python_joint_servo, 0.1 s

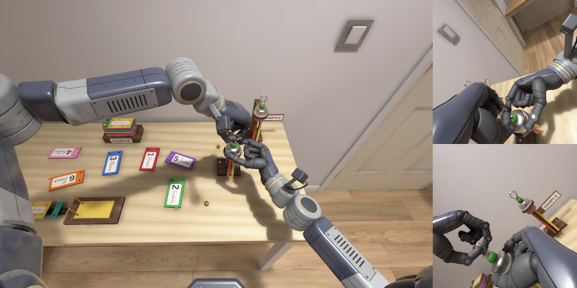R joints 97 30 -124 108 132 1 -17, 481 -55 199, 38 93 1, 93 -38 -1, 24, tips 16 19 125, 17 70 125, 7 45 63, -10 43 56, -22 42 51. L joints 23 97 -91 90 93 -52 6, 486 -49 238, 0 0 -100, -46 89 0, 0, tips 23 -42 104, 19 -53 109, 6 -43 69, -10 -41 62, -22 -40 56. Torso joints 558. Base. Head 0 49. Camera 110 0 656, 65 0 -76, 0 -100 0
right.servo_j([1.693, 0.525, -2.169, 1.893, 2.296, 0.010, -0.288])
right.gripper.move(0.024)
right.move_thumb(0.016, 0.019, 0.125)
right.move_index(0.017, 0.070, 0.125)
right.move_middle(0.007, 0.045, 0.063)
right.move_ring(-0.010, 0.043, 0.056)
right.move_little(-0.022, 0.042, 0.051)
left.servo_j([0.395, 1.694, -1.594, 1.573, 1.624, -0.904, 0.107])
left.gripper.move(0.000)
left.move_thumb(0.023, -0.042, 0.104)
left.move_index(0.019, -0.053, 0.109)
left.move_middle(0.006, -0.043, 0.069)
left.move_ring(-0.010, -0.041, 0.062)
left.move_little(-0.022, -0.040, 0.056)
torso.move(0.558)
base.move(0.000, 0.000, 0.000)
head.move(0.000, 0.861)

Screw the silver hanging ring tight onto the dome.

right.servo_j([1.691, 0.523, -2.164, 1.888, 2.295, -0.002, -0.289])
right.gripper.move(0.008)
right.move_thumb(0.016, 0.051, 0.115)
right.move_index(0.020, 0.041, 0.114)
right.move_ring(-0.010, 0.043, 0.055)
right.move_little(-0.021, 0.041, 0.052)
left.servo_j([0.383, 1.619, -1.526, 1.484, 1.762, -0.990, -0.251])
left.move_thumb(0.019, -0.050, 0.100)
left.move_index(0.022, -0.041, 0.101)
left.move_ring(-0.010, -0.041, 0.061)
left.move_little(-0.021, -0.040, 0.056)
